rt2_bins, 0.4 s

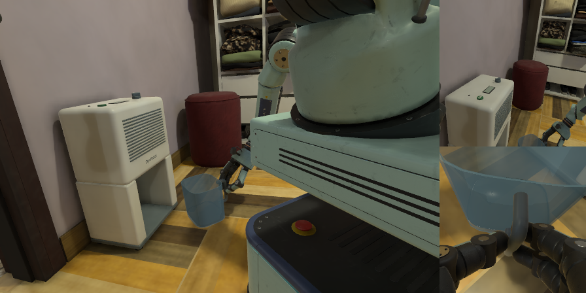R 643 53 127, 5 65 -76, 100 -1 6, 2, tips 0 -15 176, 15 7 177, -15 11 177. L 356 498 712, 88 -48 -7, -46 -87 16, 152, tips 0 92 177, 15 -91 178, -15 -91 178. Camera -120 468 579, 84 -44 -30, -48 -87 -7

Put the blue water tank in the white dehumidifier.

0 114 169 141 137 122 78 255 128 128 128 128 128 128 128 128 128 128 128 128 128 128 128 0 128 128 128 128 128 128 128 128 128
